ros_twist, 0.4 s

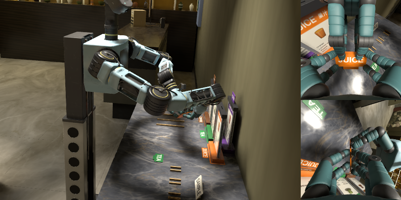R 440 -24 216, -52 52 -68, -49 48 73, 0, tips 18 -8 130, 19 6 130, -19 6 131, -19 -8 131. L 429 -15 206, 51 -49 -71, -70 -72 0, 57, tips 19 37 119, 19 -36 120, -19 -36 119, -19 37 119. Base. Camera 404 -1457 782, -10 94 -34, 99 12 5

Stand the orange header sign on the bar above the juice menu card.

right_twist: {linear: {x: 0.000, y: 0.000, z: 0.000}, angular: {x: 0.00, y: 0.00, z: 0.00}}
right_gripper: {position: 0.000}
right_thumb: {thumb_x: 0.000, thumb_y: 0.000, thumb_z: 0.000}
right_index: {index_x: 0.000, index_y: 0.000, index_z: 0.000}
right_middle: {middle_x: 0.000, middle_y: 0.000, middle_z: 0.000}
right_ring: {ring_x: 0.000, ring_y: 0.000, ring_z: 0.000}
left_twist: {linear: {x: -0.017, y: 0.017, z: 0.024}, angular: {x: 0.00, y: 0.00, z: 0.00}}
left_gripper: {position: 0.063}
left_thumb: {thumb_x: 0.000, thumb_y: 0.022, thumb_z: 0.012}
left_index: {index_x: 0.000, index_y: -0.030, index_z: 0.014}
left_middle: {middle_x: 0.000, middle_y: -0.031, middle_z: 0.015}
left_ring: {ring_x: 0.000, ring_y: 0.029, ring_z: 0.013}
cmd_vel: {linear: {x: 0.000, y: 0.000}, angular: {z: 0.000}}
